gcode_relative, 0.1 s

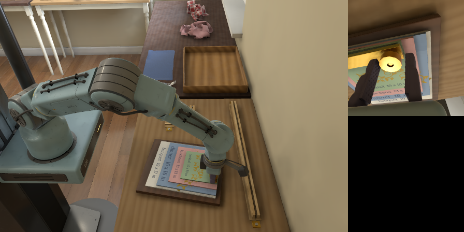R 619 -96 68, 0 0 -100, -18 -98 0, 39. Base. Camera 544 -650 819, -6 75 -65, 100 4 -4

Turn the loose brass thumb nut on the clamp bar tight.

G91 G1 X-0.2 Y1.0 Z-0.5 A-0.2 B-0.1 C1.1 S0.2
